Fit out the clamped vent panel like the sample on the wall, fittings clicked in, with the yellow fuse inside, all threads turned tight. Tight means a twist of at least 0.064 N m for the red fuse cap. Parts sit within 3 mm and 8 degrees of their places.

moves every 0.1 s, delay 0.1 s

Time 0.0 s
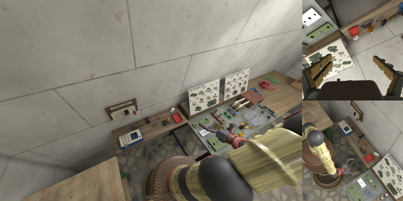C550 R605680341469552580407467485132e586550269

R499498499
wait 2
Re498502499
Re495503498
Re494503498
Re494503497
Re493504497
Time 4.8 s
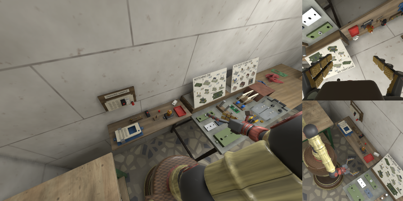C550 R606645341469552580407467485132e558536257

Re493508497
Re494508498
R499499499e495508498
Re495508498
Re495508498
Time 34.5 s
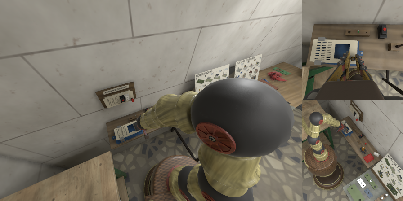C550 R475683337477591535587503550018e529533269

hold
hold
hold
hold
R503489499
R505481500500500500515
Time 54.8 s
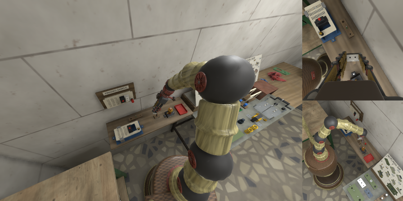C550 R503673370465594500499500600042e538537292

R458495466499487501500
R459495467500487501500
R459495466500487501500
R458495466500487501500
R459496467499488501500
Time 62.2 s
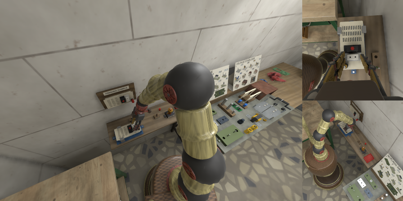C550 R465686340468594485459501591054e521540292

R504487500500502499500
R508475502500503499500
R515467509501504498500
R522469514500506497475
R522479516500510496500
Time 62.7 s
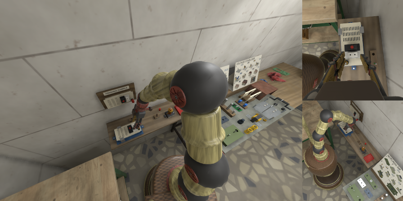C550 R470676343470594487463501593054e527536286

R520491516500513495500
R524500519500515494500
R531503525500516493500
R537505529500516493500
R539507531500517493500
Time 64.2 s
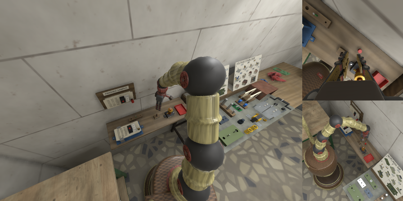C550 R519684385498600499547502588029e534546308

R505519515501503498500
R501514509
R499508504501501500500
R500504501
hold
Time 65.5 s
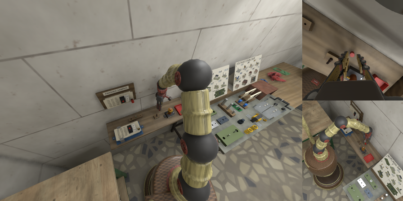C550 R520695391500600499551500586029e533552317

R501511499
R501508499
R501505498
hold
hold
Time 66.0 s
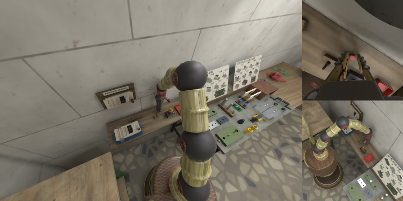C550 R520700391501600499552501586029e533554319

R501499500500500501478
hold
R502499499500500500500
hold
hold
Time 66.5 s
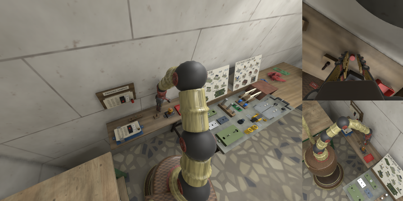C550 R520700391500600499552501586022e533554319

hold
hold
hold
hold
hold
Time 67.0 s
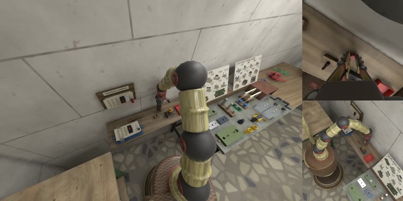C550 R520700391500600499552501586017e533554319

hold
hold
R501489499
R500478499
R499466496500501500500
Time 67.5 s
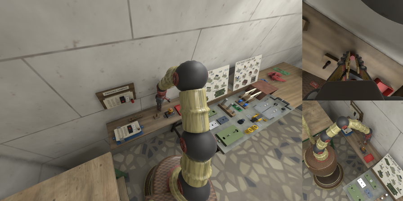C550 R520694390500600499552501586016e533552317

R496462491500503500500
R485468480500504500500
R474479468500506500500
R469489461499506500500
R468493459499506501500
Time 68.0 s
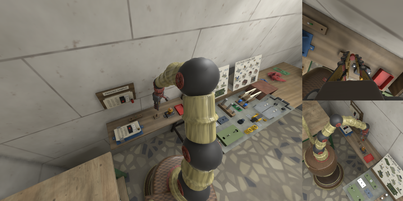C550 R510682379501600500559500581016e530543303

R468495459499506501500
R468494459500506501500
R468494459499506501500
R468494459499506501500
R467494459499506501500
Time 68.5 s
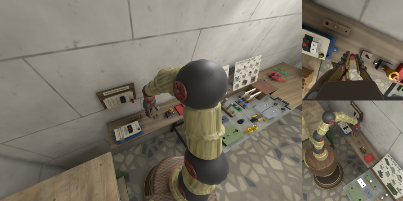C550 R491680356501600500568500573016e526538289

R468494459499506501500
R470495461499505501500
R472495466500505501500
R478497473499504501500
R485498480499503501500
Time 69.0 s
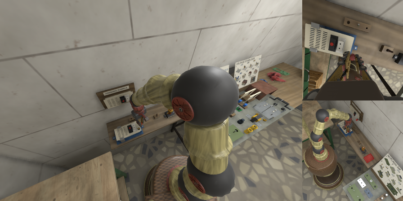C550 R477678340501600500574499567016e523535280

R492502489
R497504495
R500504498
R501502499
hold
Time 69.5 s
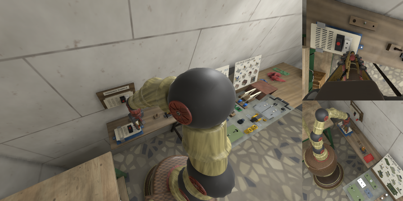C550 R475680336500600499575501566016e522536279

hold
hold
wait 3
R502502498503500503500
R503506497506500506500
R504506496507500507500e504497495
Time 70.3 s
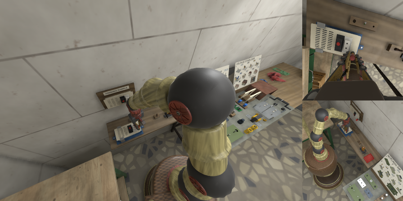C550 R475682336496600503575501566016e523535278

R503504497507500506500e503497496
R502503498e500499499
R501502499e498502502
R500500501e497502503
R500499501e496501504
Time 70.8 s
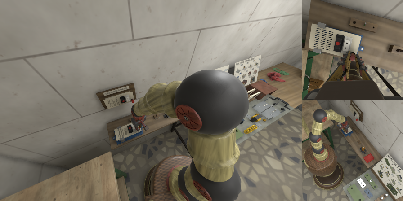C550 R475685336491599509575501566016e524535277

R500499501499500499500
R500499501497500498500
R499499501495500496500
R499499501494500495500
R500500500496500496500
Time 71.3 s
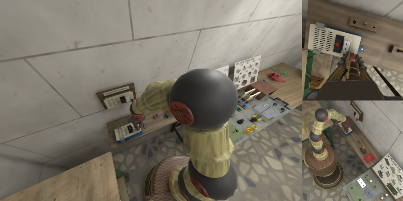C550 R475685337497600502575501566016e520537281

R501500499498500499506
hold
hold
hold
R501498498500500500500
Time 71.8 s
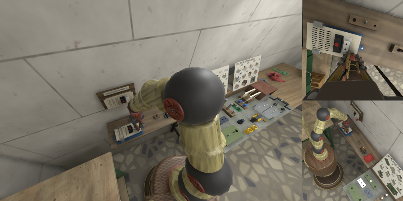C550 R475686336498600501575501566017e520537282

hold
hold
R501498499499500500500
R500498499498503499500
R500498499498521500500
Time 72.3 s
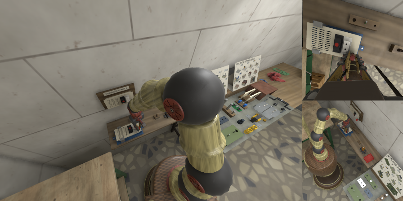C550 R475686336500600500576501565017e519537282

R500498499499539500500
R500498499500549500500
R500498499500550500500
R500498499500551501500
R501498499500551501500
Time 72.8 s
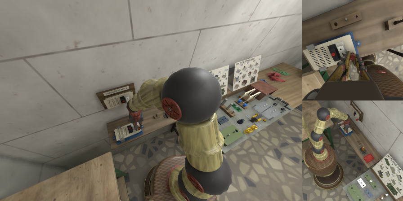C550 R475686337500600499600500498017e519538283

R501498499499551500500
R501498499499550500500
R501498499500550500500
R501498499500550500500
R501498499500550500500
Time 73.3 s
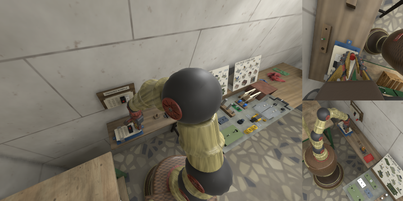C550 R475686336500600499558499418017e519538283

R501498499500550500500
R501498499500550500500
R501497499499550500510
R501497499499550500507
R501497499500543500500
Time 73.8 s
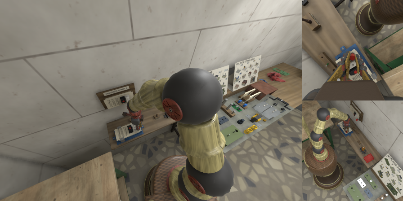C550 R475686336500600499461499408017e519538282

R501497499500507500500
R501497499500467500500
R501498499500447500500
R501499499500443500500
R501499500501443501500
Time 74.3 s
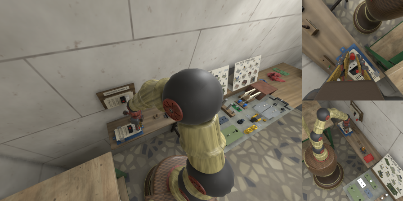C550 R474685337500600499508499400024e519538282

R502499500501443501500
R502498499500444500500
R501498499500444500500
R501499499500443500500
R501499499501443501500
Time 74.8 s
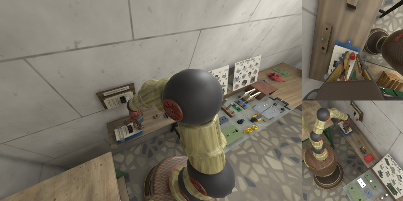C550 R475685337500600499590500457024e519538282

R501498499501443501500
R502498499500444500500
R502499499500444500500
R501499499501443500500
R501498499501443500500
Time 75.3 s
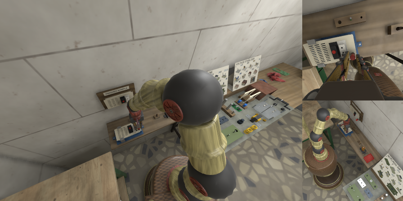C550 R475686337500600499583501556024e520538282

R501498499501443500500
R501498500500444501500
R501498500500444501500
R501498499501443500500
R501498499501443500500
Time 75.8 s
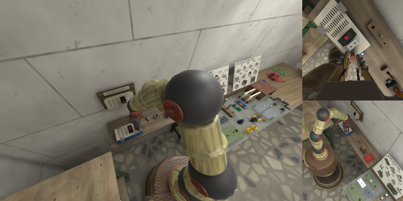C550 R475686337499600499504501600024e520538282

R501498499501443500500
R501499499500444501500
R501499499500444501500
R501499499501443500500
R501498499501443500500
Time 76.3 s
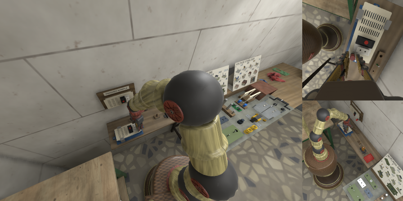C550 R475686337499600499415500553024e520539282

R501498499501443500489
R502498499500444501500
R502498499500448501500
R501498499500467500500
R501499499501487500500
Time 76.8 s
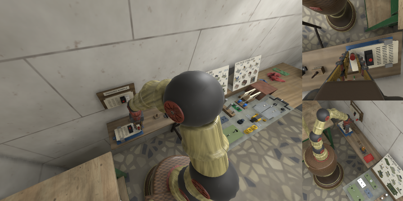C550 R475685337499600499410499457020e520539282

R501499499
R501499499500500500500
hold
hold
R501499499500522500500
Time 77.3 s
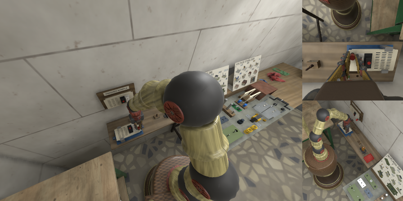C550 R475685337500600499411499455017e520539282

R501499499500544500500
R501499499500552500500
R501499499499552500500
R501499499499553500500
R501499499499553500500
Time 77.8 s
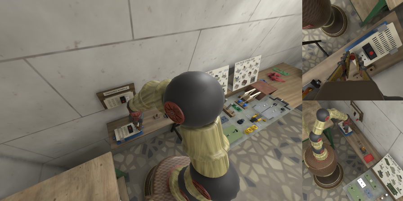C550 R474685337499600499405500532017e520539282

R501499499500553500500
R501499499500553500500
R501499499499553500500
R501499499499553500500
R501499499499553500500
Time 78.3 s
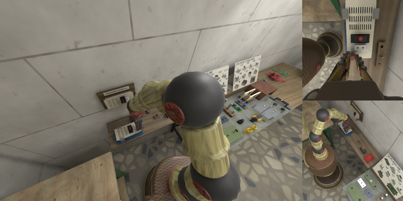C550 R474685337499600499473500596017e520539281

R501498498499553500500
R501498498499554500500
R501498498499553500500
R501498498499553500500
R501498498499553500500
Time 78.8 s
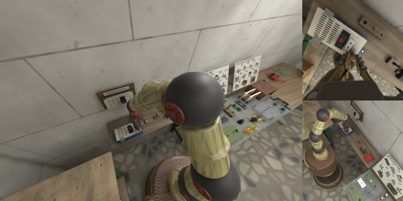C550 R475685336500600500565500576017e520539281

R501498498499553501500
R501498498499553501500
R501498499499553500500
R500498499499553500500
R500498499500553500500
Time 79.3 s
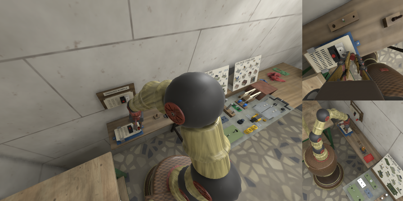C550 R475686337500600499599500488017e520539281

R500498499500553500500
R500498499500553501500
R500498499500554501500
R500498499499554500500
R500498499499553500500
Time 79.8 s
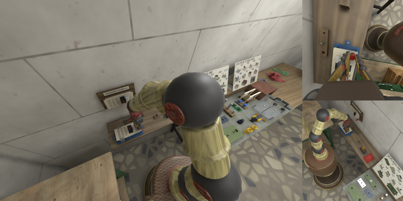C550 R474686337500600499536499407017e520539281

R501498499500553500500
R501498499500553500510
R501498499500553500507e497499503
R501498499500545500500
R501498499500508501500
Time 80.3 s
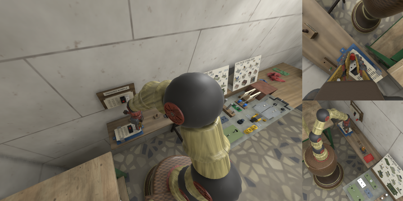C550 R475686337500600499447499415022e520539282

R501499499500468501500
R501498500500447500500
R501498500501443500500
R501498499501443500500
R502498499500443501500
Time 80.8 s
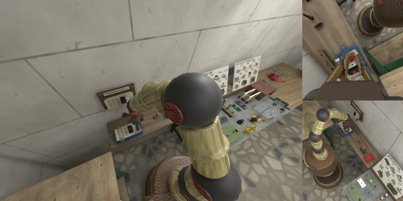C550 R475686337500600499516499401024e520539281

R501498499500444501500
R501499499501444500500
R501499499501443500500
R501498499500443500500
R501498500500444500500
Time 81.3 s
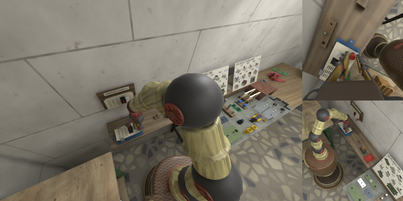C550 R475686337500600499597500474024e520540281

R502498499501444500500
R502499499501443501500
R501498499500443501500
R501498499500443500500
R501498500501443500500
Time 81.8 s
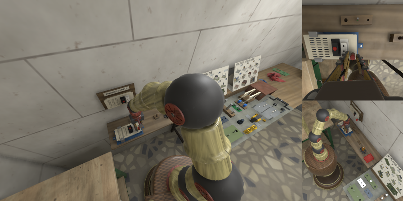C550 R475686337499600499571501571024e520540281

R501499499501444500500
R501498499501444500500
R501498499500443500500
R501498499500443501500
R501499499500444501500
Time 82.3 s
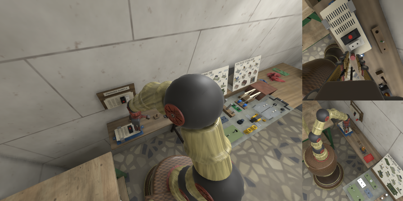C550 R475686337499600499474501597024e520540281

R501498499501444500500
R501498499501443500500
R501498499501443500500
R502499499500443501500
R502499499500443501489
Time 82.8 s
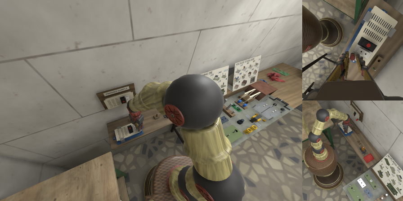C550 R475686337500600499404500526024e520540281

R502499499501444500500
R501498499501448500500
R501498499500466500500
hold
Re497497505
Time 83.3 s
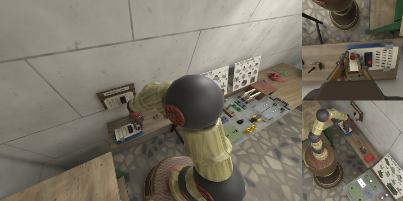C550 R475686337500600499410499457017e520540281

hold
hold
hold
R501498499500523500500
R501498499500546500500
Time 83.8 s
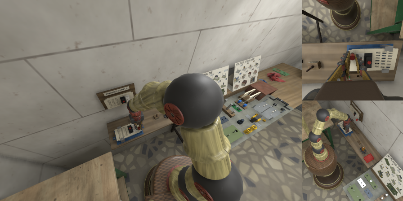C550 R475686337500600499408499460017e520540281

R501498499500556500500
R501498499500556500500
R501498499500557500500
R501498499499557500500
R501498499499557500500
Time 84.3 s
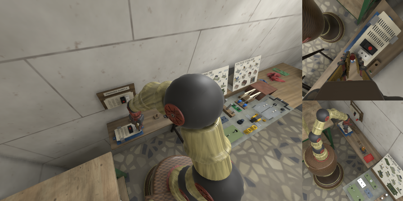C550 R475686337500600500418500558017e520540281

R501498499499556500500
R501498499500556500500
R501498499499557500500
R501498499499557500500
R501498498499557500500
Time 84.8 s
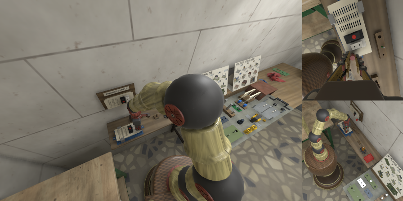C550 R475686337500600499519501598017e520540281

R501498498499557500500
R501498498499557500500
R501498498499556500500
R501498498499556500500
R501498498499557501500
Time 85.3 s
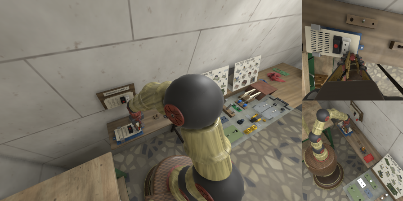C550 R475686337500600499590500543017e520540281

R501498499500557501500
R500498499499557500500
R500498499499557500500
R500498499500557501500
R500498499500557501500
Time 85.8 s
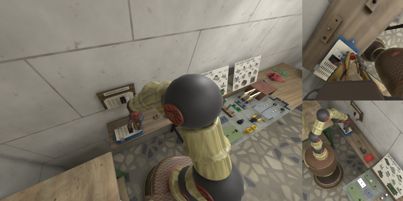C550 R475686337500600499576500435017e520540281

R500498499500556500500
R500498499499556500500
R501498499500557500500
R501498499500557500510
R501498499500557500507
